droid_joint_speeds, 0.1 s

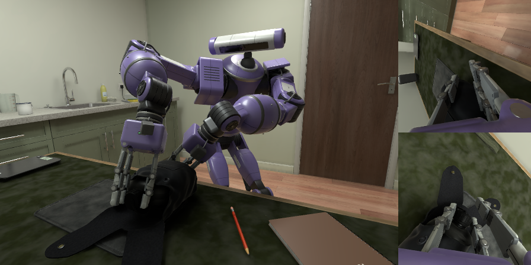R joints -31 121 44 84 -94 49 39, 658 -563 89, 38 -30 -88, -31 -93 18, 43. L joints 112 -2 -61 50 -79 67 -127, 460 -442 57, -40 -58 -71, 6 76 -65, 35. Torso joints 293. Camera 1130 -546 329, -94 28 -22, 29 96 -3

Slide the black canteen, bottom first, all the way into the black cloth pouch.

[0.02, -0.03, -0.01, 0.07, -0.06, 0.01, 0.06, 0.78, 0.03, -0.05, 0.02, -0.13, 0.02, 0.02, -0.07, 0.73, 0.000]
